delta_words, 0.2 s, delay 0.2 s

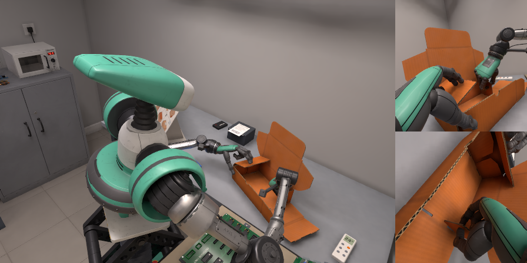R 400 806 768, 48 88 -6, -28 22 93, 0, tips 19 37 106, 19 52 107, 6 45 62, -10 43 56, -22 42 51. L 241 750 904, 57 57 -59, -73 68 -4, 79, tips 16 4 125, 23 -89 125, 6 -92 125, -10 -40 63, -22 -39 57. Base. Camera 843, 3 54 84, 100 -5 0

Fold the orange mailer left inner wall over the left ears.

R down 7 near 1 tipaway 0t500515492i503486490m500499501r500500500l501499501 L right 3 down 4 near 2 tipaway 3 cw 3 tipleft 5 close 4t499497501i500500500m500503500r500500500l500500500
